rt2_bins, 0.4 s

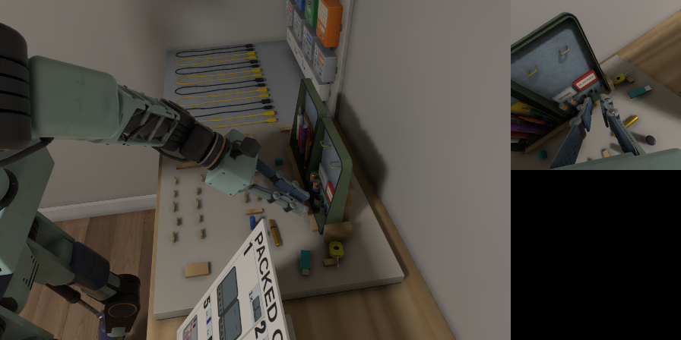R 581 -10 86, 76 -14 -64, -30 -94 -15, 19. Base. Camera 449 -481 618, 8 73 -68, 99 -15 -4

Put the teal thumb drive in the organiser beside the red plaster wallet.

0 123 104 126 158 201 86 214 128 128 128
